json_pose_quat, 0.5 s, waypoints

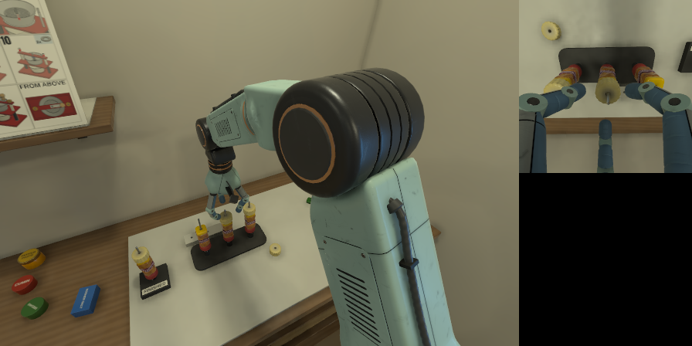R 503 61 209, 1 0 -100, 51 86 1, 56, tips 0 -36 147, 31 18 147, -32 18 147. Base. Camera 48 172 695, 71 -35 -61, -44 -90 0
{"arm": {"position": [0.503, 0.061, 0.209], "rotation": [0.003, 0.266, 0.964, 0.002], "gripper": 0.056, "thumb": [0.000, -0.036, 0.147], "index": [0.031, 0.018, 0.147], "middle": [-0.032, 0.018, 0.147]}, "base": [0.000, 0.000, 0.000]}

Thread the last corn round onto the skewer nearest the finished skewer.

{"arm": {"position": [0.435, -0.003, 0.209], "rotation": [0.002, 0.375, 0.927, 0.001], "gripper": 0.068, "thumb": [0.000, -0.043, 0.147], "index": [0.036, 0.021, 0.146], "middle": [-0.036, 0.021, 0.147]}}
